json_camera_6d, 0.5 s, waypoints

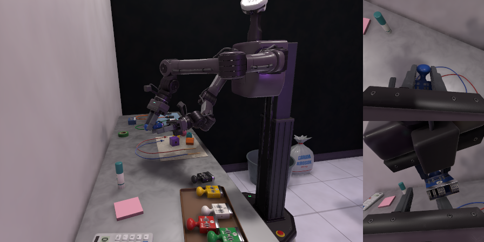R -106 43 953, -86 24 -45, -46 1 89, 45. L -147 25 963, -45 89 -5, -51 -22 84, 28. Camera 435, -3 -96 -27
{"right": {"position": [-0.106, 0.043, 0.953], "rotation": [-0.214, -0.971, -0.106, -0.464, 0.006, 0.886], "gripper": 0.045}, "left": {"position": [-0.147, 0.025, 0.963], "rotation": [-0.733, -0.403, -0.548, -0.506, -0.215, 0.835], "gripper": 0.028}}

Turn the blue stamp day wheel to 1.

{"right": {"position": [-0.110, 0.048, 0.950], "rotation": [-0.210, -0.972, -0.106, -0.466, 0.004, 0.885], "gripper": 0.045}, "left": {"position": [-0.146, 0.027, 0.963], "rotation": [-0.733, -0.403, -0.548, -0.506, -0.215, 0.835], "gripper": 0.000}}
